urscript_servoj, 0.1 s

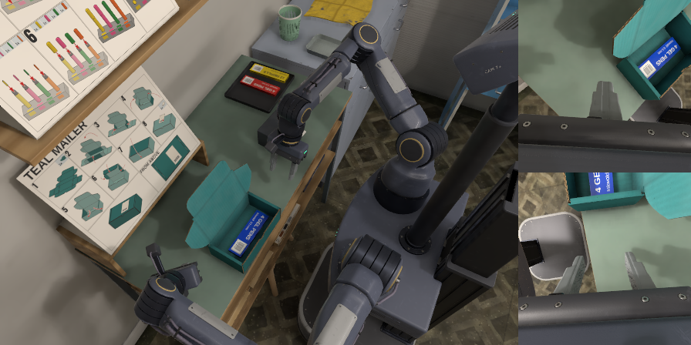R joints 19 56 74 108 -62 72 -7, 392 14 965, 2 26 -97, 100 -8 0, 54. L joints 83 59 96 83 -48 82 -43, 464 406 990, 26 -53 -81, -74 -65 19, 0. Torso joints 499. Base. Camera 100 599 1928, 30 -47 -83, -87 -49 -4
servoj([0.3274, 0.9811, 1.2994, 1.8764, -1.0854, 1.2638, -0.1230]) # right
rq_move(130) # right
servoj([1.4467, 1.0211, 1.6805, 1.4556, -0.8294, 1.4354, -0.7526]) # left
rq_move(255) # left
set_torso([0.499])
set_base([0.000, 0.000, 0.0000])

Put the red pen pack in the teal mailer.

servoj([0.4943, 0.9302, 1.3410, 1.9009, -1.0746, 1.2667, -0.1521]) # right
rq_move(254) # left
